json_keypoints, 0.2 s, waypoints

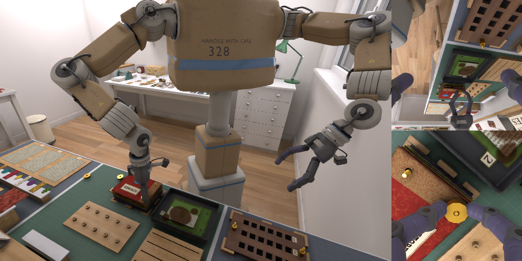R 258 -368 62, 0 0 -100, 100 -3 0, 18, tips 0 -18 145, 0 17 146. L 413 35 196, -21 -53 -82, 93 -37 0, 95, tips 0 56 146, 0 -55 147. Base. Camera 735 -343 560, -84 26 -48, 29 96 1
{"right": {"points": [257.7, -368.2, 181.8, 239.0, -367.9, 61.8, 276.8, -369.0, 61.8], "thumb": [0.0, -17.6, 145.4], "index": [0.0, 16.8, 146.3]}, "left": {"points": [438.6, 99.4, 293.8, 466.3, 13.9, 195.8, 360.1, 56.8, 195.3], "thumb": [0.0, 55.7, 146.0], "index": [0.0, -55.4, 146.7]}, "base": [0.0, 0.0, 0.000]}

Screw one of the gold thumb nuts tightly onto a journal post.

{"right": {"points": [258.0, -371.1, 182.4, 239.2, -372.9, 62.3, 277.6, -370.5, 62.4], "thumb": [0.0, -19.7, 145.4], "index": [0.0, 18.9, 146.4]}, "left": {"points": [438.8, 99.3, 293.8, 466.4, 13.9, 195.7, 360.4, 56.7, 195.2], "thumb": [0.0, 55.9, 146.0], "index": [0.0, -55.8, 146.6]}}
